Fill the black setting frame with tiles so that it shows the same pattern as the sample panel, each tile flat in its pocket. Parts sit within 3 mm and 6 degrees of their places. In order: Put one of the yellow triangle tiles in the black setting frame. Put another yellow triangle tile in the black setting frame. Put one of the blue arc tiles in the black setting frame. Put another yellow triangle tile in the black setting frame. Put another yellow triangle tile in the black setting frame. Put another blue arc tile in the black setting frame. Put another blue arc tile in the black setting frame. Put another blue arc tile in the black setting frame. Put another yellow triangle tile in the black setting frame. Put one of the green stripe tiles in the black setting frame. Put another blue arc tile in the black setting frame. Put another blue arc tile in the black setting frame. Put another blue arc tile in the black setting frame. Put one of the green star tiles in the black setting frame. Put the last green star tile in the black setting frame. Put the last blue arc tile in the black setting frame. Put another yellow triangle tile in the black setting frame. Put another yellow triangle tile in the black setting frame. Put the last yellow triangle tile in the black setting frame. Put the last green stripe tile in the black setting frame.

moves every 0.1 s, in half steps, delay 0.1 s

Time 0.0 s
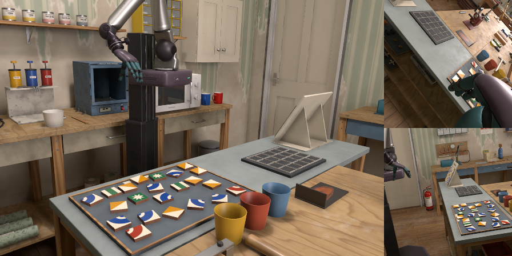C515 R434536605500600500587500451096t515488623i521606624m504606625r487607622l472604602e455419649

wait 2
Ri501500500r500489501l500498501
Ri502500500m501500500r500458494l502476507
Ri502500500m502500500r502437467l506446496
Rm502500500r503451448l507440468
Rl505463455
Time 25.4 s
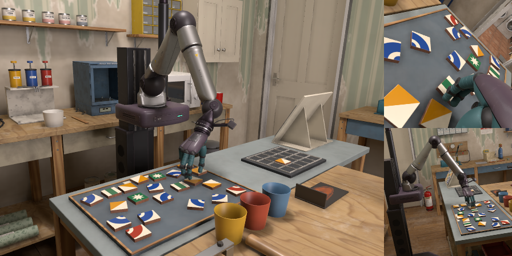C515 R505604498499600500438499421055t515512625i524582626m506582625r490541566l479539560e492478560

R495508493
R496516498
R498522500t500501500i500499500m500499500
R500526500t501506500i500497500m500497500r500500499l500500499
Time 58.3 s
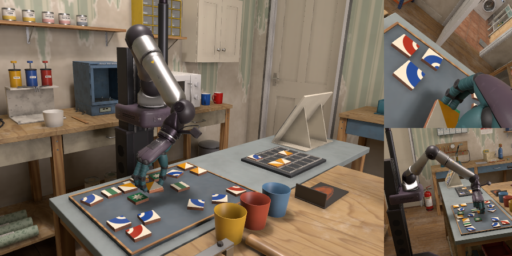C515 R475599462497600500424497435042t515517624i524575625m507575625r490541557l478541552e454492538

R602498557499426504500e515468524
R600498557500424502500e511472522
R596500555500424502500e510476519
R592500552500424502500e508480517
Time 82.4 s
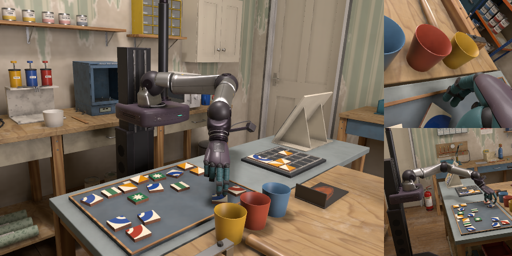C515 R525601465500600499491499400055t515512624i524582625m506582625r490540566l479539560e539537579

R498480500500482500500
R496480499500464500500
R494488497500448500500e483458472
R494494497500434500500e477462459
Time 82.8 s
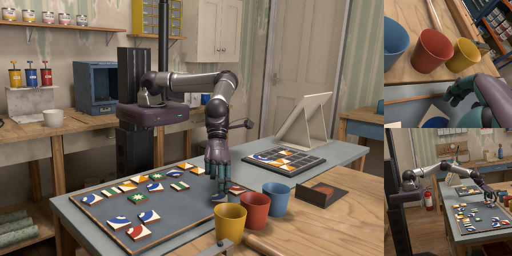C515 R525599465500600499502499400055t515512624i524582625m506582625r490540566l479539560e539534578

R494496497500428500500
R496498498498426500500
R496498498498424498500
R498498500498424498500
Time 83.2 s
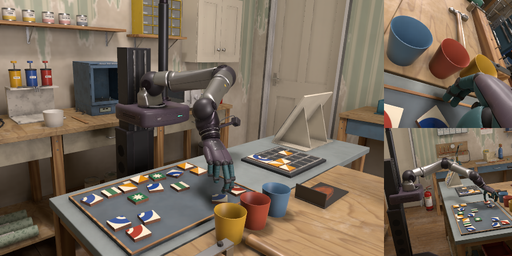C515 R525599464500600499539499408055t515512624i524582625m506582625r490540566l479539560e535528572

R498496500500424498500e461490441
R498496500500424500500
R496498499500424500500
R496502499500426500500
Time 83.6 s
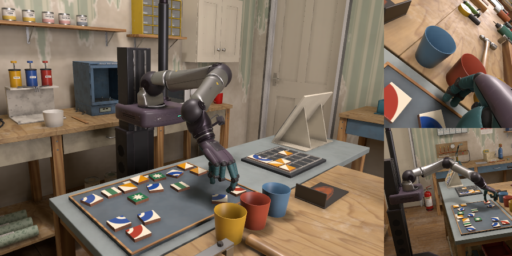C515 R525599464500600500572499431055t515512624i524582625m506582625r490540566l479539560e530526563

R494504499500426498500
R494510499500428498500e450524437
R494518497500432498500
R496524499500442500500
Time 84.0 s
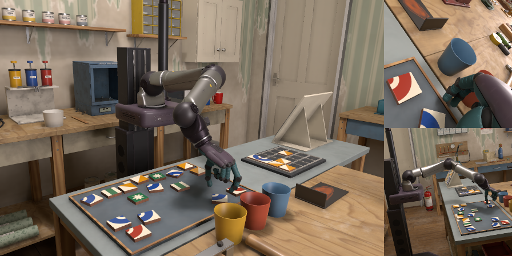C515 R524600464501600500593499464055t515512624i524582625m506582625r490540566l479539560e522527553

R496524499500456500500
R498518502500472500500
hold
hold
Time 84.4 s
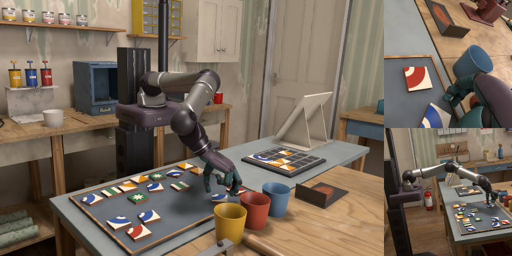C515 R524603463501600500599499487055t515512624i524582625m506582625r490540566l479539560e517531546

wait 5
R500498502
hold
hold
R498512502
R498524502t500502500i500499500m500499500
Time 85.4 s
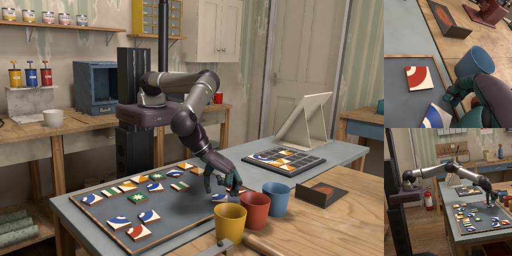C515 R524604463501600500599499488055t515512624i524582625m506582625r490540566l479539560e516532546

R498532502t500501500
R500528502t500505500i500495500m500495500
R500518502t500505500i500495500m500495500
Ri500495500m500495500
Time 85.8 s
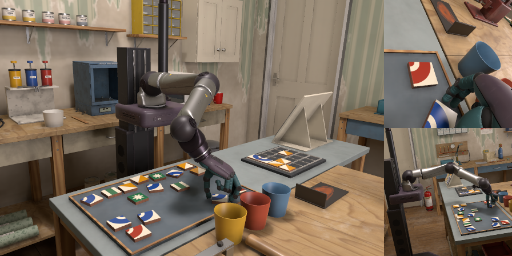C515 R524608463501600500599499488049t515515624i524579625m506579625r490540566l479539560e516534545

Rt500504500i500495500m500495500
Rt500501500i500499500m500499500
Rt500506499i500498499m500498499r500500499l500500498
Rt500511498i500496499m500496498r500500497
Rt501512498l501500497
R498498502i499494500m500494499r500500497
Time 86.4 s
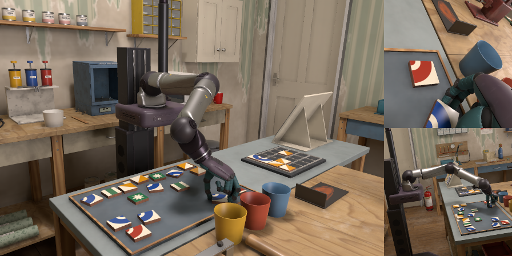C515 R524609464501600500599499488043t515517624i524576625m506576625r490540565l479539559e516534545

R500484502t501511499r500500497l501501497
R501466504r500500497
R513448522500498498500r500500497l500500498
R531442544500494500500r500500497l500500498
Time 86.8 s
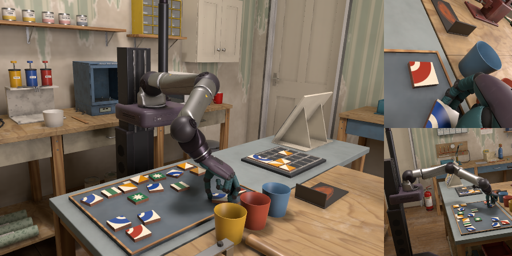C515 R524607464501600500599499489043t515518624i523575626m506575625r490540561l479540555e516533545

R556450580502486500500e556468564
R581466611504478502500r500501498l500501498
R596480633505470505500
R605490644507464505500
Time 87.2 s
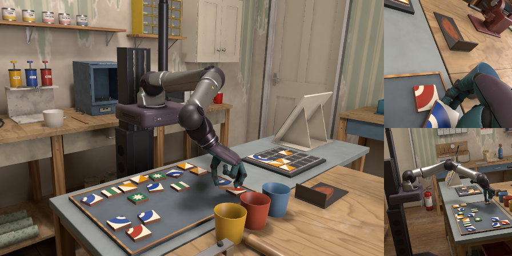C515 R531600473501600501600499494043t515518624i523575626m506575625r491540558l479540553e523528554

R606494649507458505500r499501499l500501499
R606498651507454507500e557490604
R606498651507452507500e551494605
R608498651507452509500r500502499l500501499e545498605
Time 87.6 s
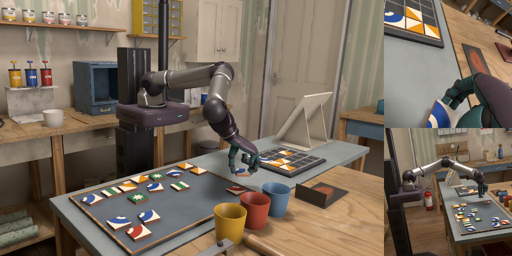C515 R548599496497600504599502515043t515518624i523575626m506575625r490541557l478541552e534524570

R608498651507452509500e537496602
R608498651507452509500e531498601
R606498651505454507500e526498596
R606500651505458507500e522504598
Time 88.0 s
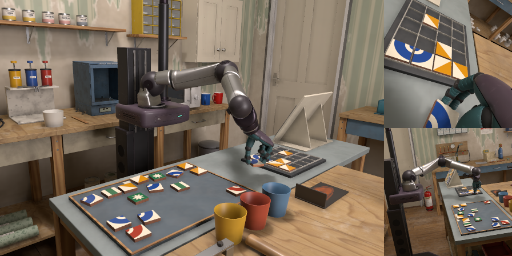C515 R565599520491599505591506540043t515518624i523575626m506575625r490543556l478542551e540524587

R606502651505462507500e516504595
R602506646503466506500e513508584
R583512622501474504500e509512570
R563516591501482504500
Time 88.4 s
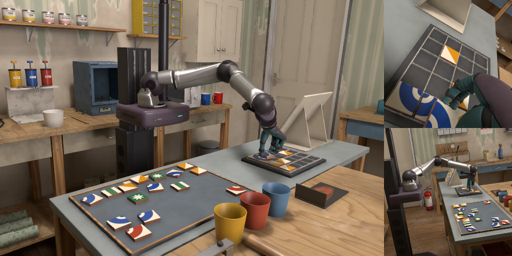C515 R581599543486599505580509559043t515518624i523575626m506575625r490543556l478542551e543524602

R535514555
hold
R505502511
R499500504500500498500
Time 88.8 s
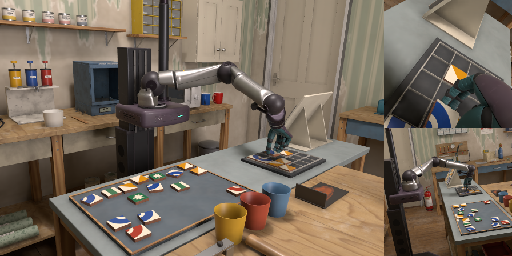C515 R589602555483598504575510565043t515518624i523575626m506575625r490543556l478542551e544526609

hold
R498498500
hold
hold
R496496498
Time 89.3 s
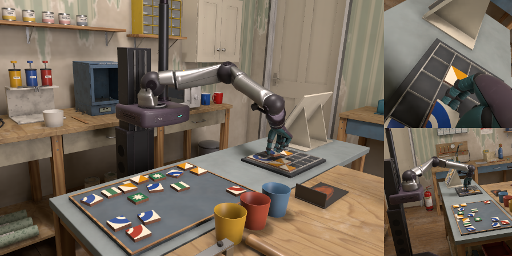C515 R589602555484599504575509565043t515518624i523575626m506575625r490543556l478542551e544526609

hold
hold
R496510498502498502500
R496520498504498502500
R496524498
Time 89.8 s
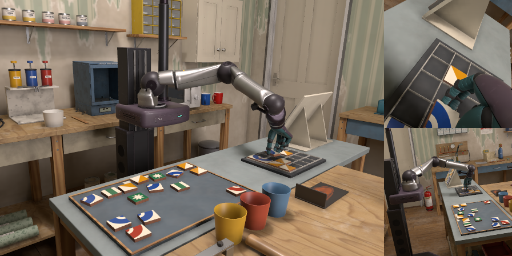C515 R589602555484599504575509566043t515518624i523575626m506575625r490543556l478542551e544526608

R498520498
R502510500
R504506501498500498500
R502502502491500493500
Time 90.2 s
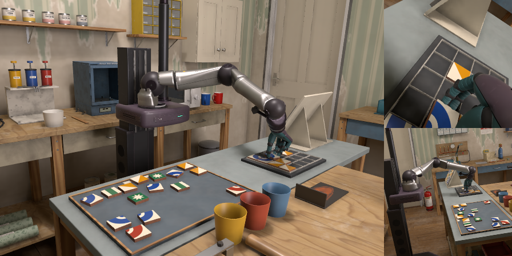C515 R589605555482598506574509566043t515518624i523575626m506575625r490543556l478542551e544528606

R498500504485498488500t500509499i500496499m500496499
R496500503485498488500t500503500i500499500m500499500
Rt500499500i500501500m500501500
Rt500497500i500504500m500503500
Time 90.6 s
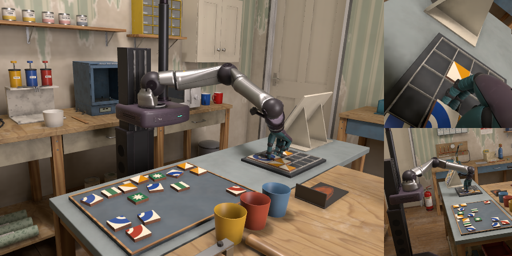C515 R590606555487599500574509566043t515517624i524575626m506575625r490543556l478542551e544527610

Rt500495500i500505500m500505500
Rt500495500i500506500m500505500r500498504l500498503
R496498501t500497500i500503500r500499504l500499503
Rt500499500r500498507l501498506
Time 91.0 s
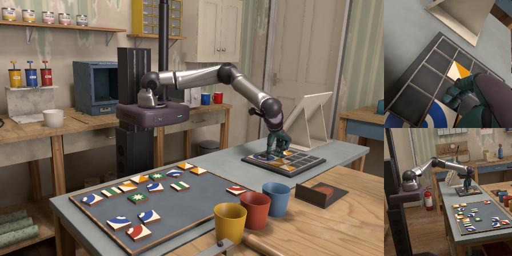C515 R590606555489599498574510566053t515512624i524581626m506580625r490542557l478542551e544527611

Rr500500504l500499504
Rr500500503l500500503
Rr500500502l500500502
Rr500500502
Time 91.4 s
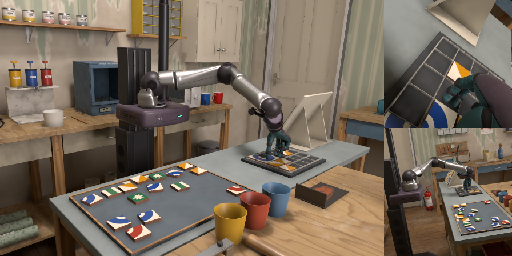C515 R590606555489599498574510566056t515511624i524582626m506582625r490541564l478540558e544527611

hold
Rr500499501l501500501
Rr500499501
hold
Rl500499501
hold
R498500502
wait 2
R496482499
R490466497500502500500
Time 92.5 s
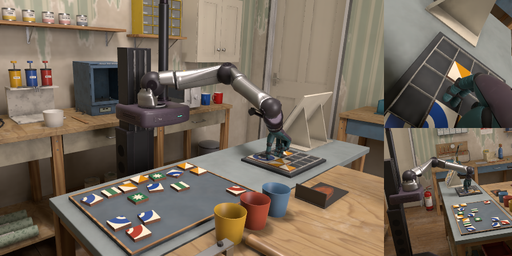C515 R590606555489599498574510566056t515511624i524582626m506582625r490540566l479539560e544527612

R458454483500508498500
R419456468500518498500e493466505
R379468450501530496500e494470499
R353482439501540496500
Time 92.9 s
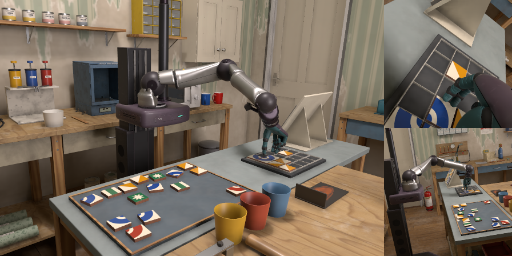C515 R583600552489599499578509562056t515511624i524582626m506582625r490540566l479539560e543523612

R339492433501550496500
R334496430501558496500e494478467
R332498430499562496500e493482457
R331498432499566494500e493486447
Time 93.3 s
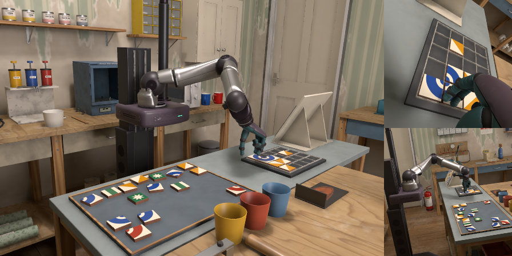C515 R559599541492600502592506539056t515511624i524582626m506582625r490540566l479539560e542518609

R331500432497568494500e490490434
R331500432497568494500e489492426
R331498432497568496500e485496415
R331498432497566496500e480498405
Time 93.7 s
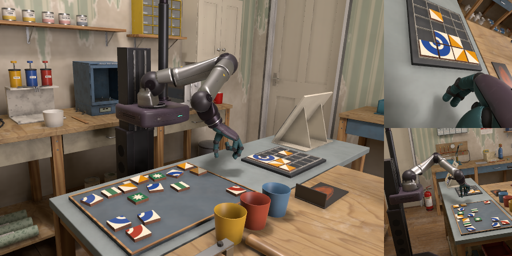C515 R534599530497600503600503504056t515511624i524582626m506582625r490540566l479539560e541516600

R331500432496564498500e473504394
R331502432496560498500e466508385
R335508435496552498500e459516378
R345516438496544498500e451522377
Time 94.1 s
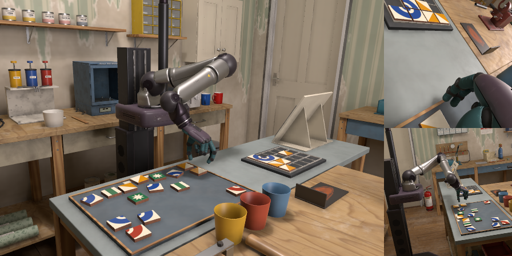C515 R508599519500600502595501470056t515511624i524582626m506582625r490540566l479539560e537516584

R377524452496532499500
R414528467498520500500
R450522481
hold
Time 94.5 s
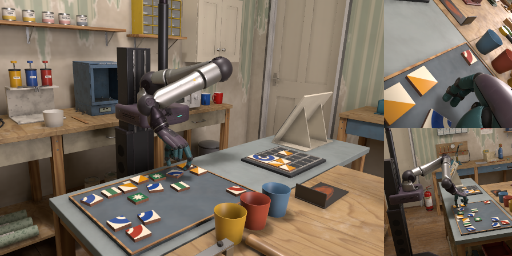C515 R490603511501600500589499454056t515511624i524582626m506582625r490540566l479539560e531520567

hold
hold
hold
R501512504
R503526506498502500500t500501500
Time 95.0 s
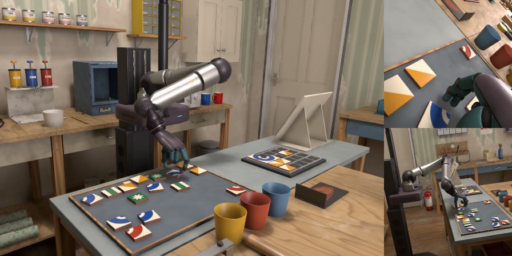C515 R488604510501600500588499453056t515511624i524582626m506582625r490540566l479539560e529521564

R503532506t500506500i500497500m500497500l500500499
R501530504t500505500i500495500m500495500l501500500
R502518502500500500500t500505500i500495500m500495500
R500510502t500504500i500495500m500495500
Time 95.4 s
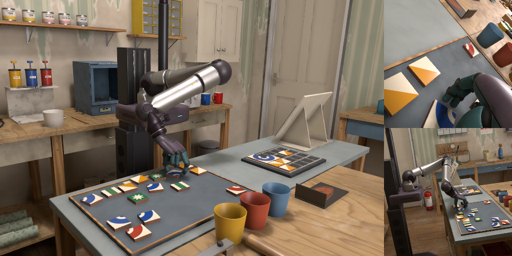C515 R488608511501600499588499452049t515515625i524579626m506579625r490540566l479539559e530523564

Rt500504500i500494500m500495500
Rt500502500i500499500m500499500
Rt500507499i500498499m500498499r500500499l500501498
Rt501512498i499496499m500496499r500500497l500500497
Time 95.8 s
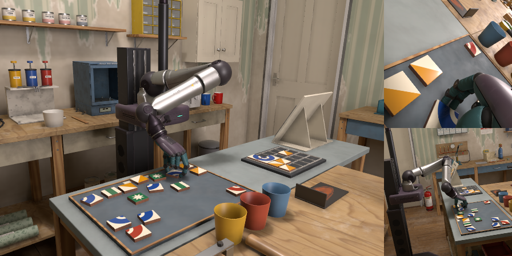C515 R489609511501600500588499452044t515516625i524575626m506576626r490540566l479539560e530523564

Rm500496499
R498500500t501513498i499494499m500494499r500500497l501500497
R498486500r500500497e503498504
R502468502l501501498e506488513
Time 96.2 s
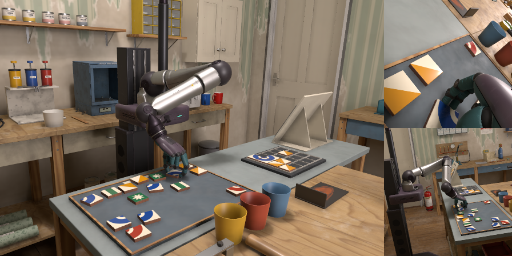C515 R488609511500600500588500452043t515517624i523575625m506575625r490540562l479539556e530523564

R517452512r500500497l500500498
R539444525500502498500
R575450544501506496500r500501497l500500498
R607464562501510496500e545454635
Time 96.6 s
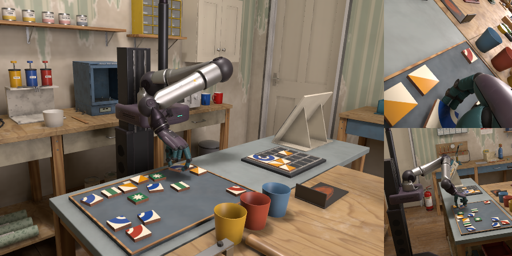C515 R492602513501600500588499452043t515517624i523575625m507575625r491540559l479539554e531520568

R631480577503514494500e549462666
R642490585503516492500i500494499r499501499l500501499e541468681
R648496589503518490500e524468687
R650496590503518490500e508466691
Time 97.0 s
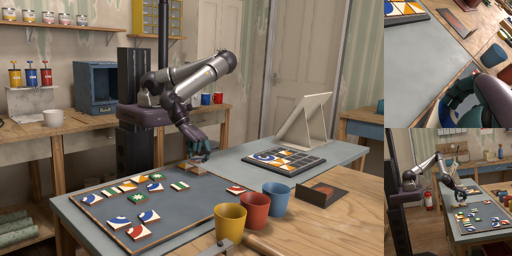C515 R512599525504600501584497446043t515517624i524575625m507575625r490541557l479540552e538513591

R650498590503520490500r500501499l500501499e490468686
R650498590503522490500e475470678
R650498588502522488500e463474665
R650498590502520488500e455474649
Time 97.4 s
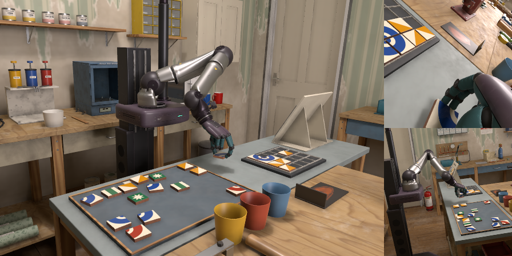C515 R536599539509600502577494437042t515517624i524575625m507575625r490542556l478541551e538508620

R650498590502520488500e449476631
R650498590501518490500e448476610
R650502590501518492500e453480587
R644506587501516492500e460482563
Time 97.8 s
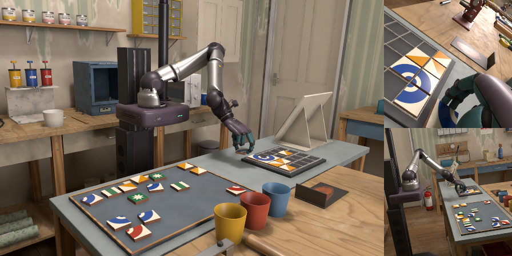C515 R560599552514599502570491429042t515517624i524575625m507575625r490542556l478541551e531504641

R620512572e475492541
R590516554499508494500
R552512533
hold
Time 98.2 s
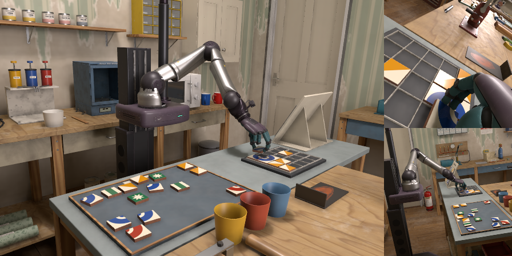C515 R578601563517598501565489425042t515517624i524575625m507575625r490542556l478541551e526502649

hold
hold
hold
hold
R498510498
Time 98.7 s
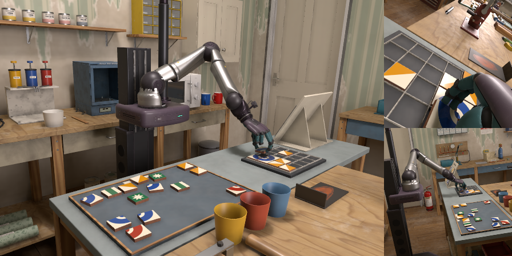C515 R581602565518598500564488424042t515517624i524575625m507575625r490542556l478541551e526503650

R501522496498500502500
R500526498
R498520498
R494512499
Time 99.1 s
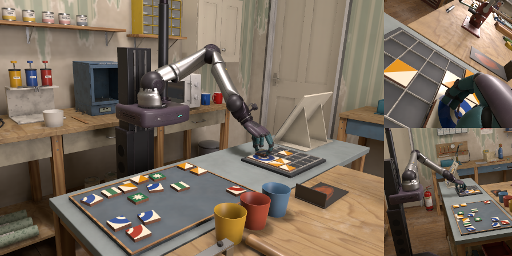C515 R581605565517598500564488424042t515517624i524575625m507575625r490542556l478541551e527506650

R490506501498500502500
R492504503493500509500
R498504504488502515500t501509499i500496500m499495499r500501500
R499502504488502515500t500503500i500499500m500498500
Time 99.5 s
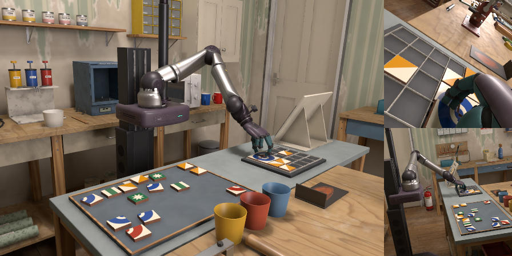C515 R580606564515599497565488425043t515517624i524575625m507575625r490542556l478541551e527508651

Rt500499500i500501500m500501500r500499500
Rt500497500i500503500m500503500r500499500
Rt500495500i500505500m500505500
R498500500t500495500i500505500m500507500r500500503l500500503
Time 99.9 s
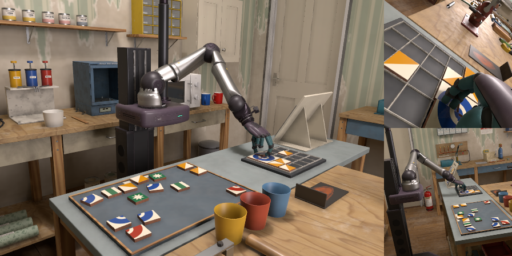C515 R580606565510599493565488425047t515515624i524577625m507577625r490542556l478541551e526505651

Rt500497500m500507500r500499504l500499503
Rr500499507l501498506
Rm499503500
Rr500500504l500500503
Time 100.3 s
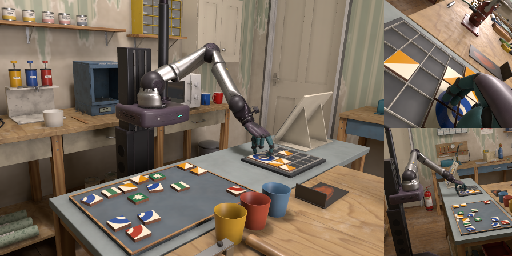C515 R580606565510599493565488425056t515511624i524581625m507584625r490541562l479540556e526504650

Rt500501500m500499500l500500502
Rm500498500r500500502l500500502
Rm500497500
hold
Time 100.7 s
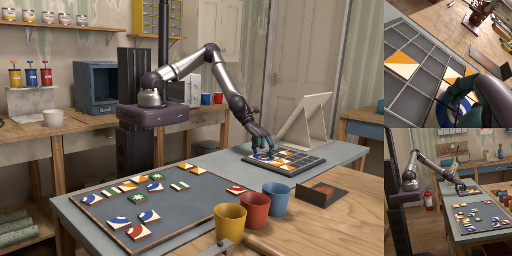C515 R580606565510599493565488425055t515512624i524581625m506583625r490541566l478539559e526504650

hold
R496482499
R490466497e487468492
R462454479
R429456457
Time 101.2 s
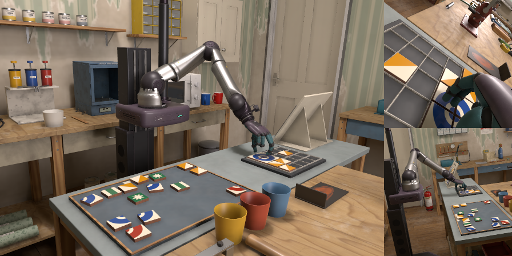C515 R580604564510599493565488425055t515512624i524581625m506582625r490541566l478539559e525502650

R392468434502500502500e507504493
R367482418e523524481
R352492409502502502500e537534462
R349496406502502502500e548538442
